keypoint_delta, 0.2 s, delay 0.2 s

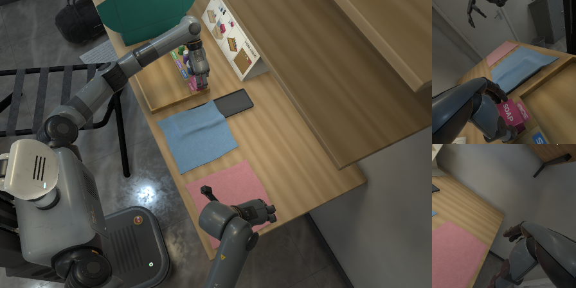R 110 944 222, 0 100 0, 93 0 37, 96, tips 17 -13 122, 29 106 123, 6 107 125, -18 107 121. L -56 1139 845, -2 100 -2, -43 1 90, 56, tips 17 -9 124, 26 -78 125, 6 -85 125, -14 -43 58. Base. Camera 1207, 2 90 43, 100 -2 0

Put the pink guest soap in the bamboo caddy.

R500500500 L508505503493499481481499507t499495500i500499500m500506500r500501501 B500500500
